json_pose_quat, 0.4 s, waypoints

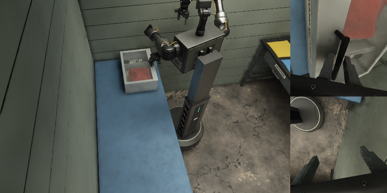R 499 -185 521, 0 0 -100, 99 10 0, 91. L 473 173 175, 42 40 -81, 28 79 54, 22. Base. Camera -953 1028 1772, 53 -29 -80, -48 -88 0
{"right": {"position": [0.499, -0.185, 0.521], "rotation": [0.002, 0.669, 0.743, 0.001], "gripper": 0.091}, "left": {"position": [0.473, 0.173, 0.175], "rotation": [0.171, 0.199, 0.931, 0.252], "gripper": 0.022}, "base": [0.000, 0.000, 0.000]}

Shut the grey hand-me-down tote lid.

{"left": {"position": [0.464, 0.164, 0.193], "gripper": 0.026}}
